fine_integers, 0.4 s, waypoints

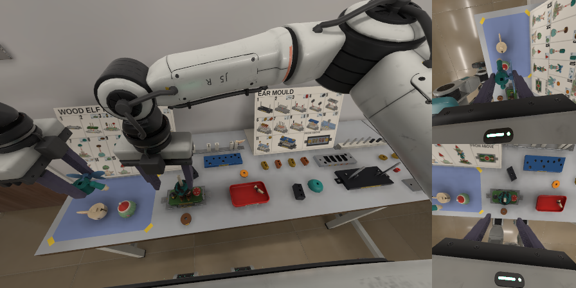R 333 88 967, 0 0 -100, -6 -100 0, 75. L 353 323 966, 0 0 -100, 100 4 0, 48. Base. Head -5 48. Camera 148 -7 1316, 67 -6 -74, -9 -100 0
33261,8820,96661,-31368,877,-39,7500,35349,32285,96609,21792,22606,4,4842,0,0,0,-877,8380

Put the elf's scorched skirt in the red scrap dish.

38124,8928,92179,-31267,3539,-70,7472,35366,32274,96618,21804,22609,-20,843,0,-1,0,-876,8376
